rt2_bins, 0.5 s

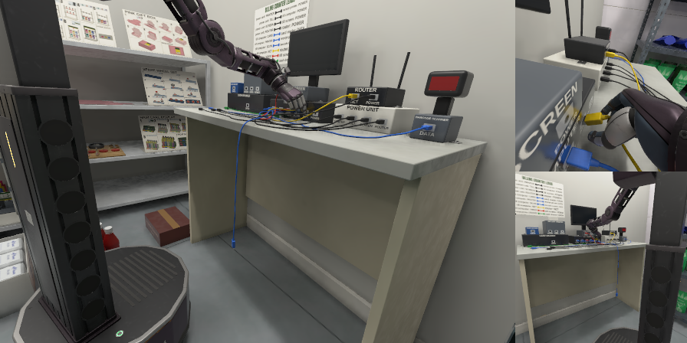R 563 -405 889, 47 -25 -85, -47 -88 0, 12, tips 13 22 105, 13 57 105, 5 36 63, -8 33 55, -18 33 50. Base. Camera -300 -776 939, 80 51 -31, 55 -83 6

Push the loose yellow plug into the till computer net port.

0 114 131 127 128 128 128 215 128 128 128 128 128 128 128 129 127 128 128 128 128 128 128 128 128 128
